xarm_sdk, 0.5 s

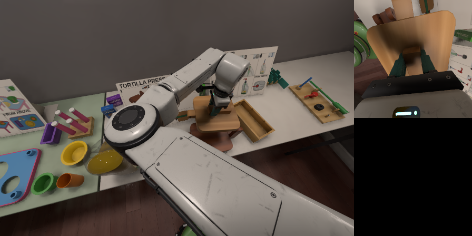R 764 -64 211, 1 0 -100, 98 -18 1, 40. Base. Camera 506 179 679, 47 -12 -87, -25 -97 0
arm.set_servo_cartesian([763.7, -64.1, 210.9, 179.4, -0.2, 79.7])
arm.set_gripper_position(360)
base.move(0.0, 0.0, 0.0)

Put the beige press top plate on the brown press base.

arm.set_servo_cartesian([695.7, -37.9, 136.9, 180.3, 0.0, 88.7])
arm.set_gripper_position(270)
base.move(0.0, 0.1, 0.0)
